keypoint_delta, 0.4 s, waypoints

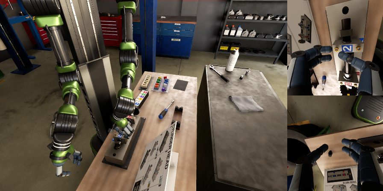R -338 657 322, 0 100 0, 38 -1 93, 35, tips 0 -27 146, 12 25 147, -12 25 147. L -120 671 500, 16 98 -9, -86 18 48, 13, tips 0 16 130, 12 -15 131, -12 -15 130. Base. Camera 1599, -2 62 79, 100 2 0

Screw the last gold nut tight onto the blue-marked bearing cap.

R500500500498500495502500504t500500500i500500500m500500500 L501499486481501500490504568t500500500i500500500m500500500 B500500500
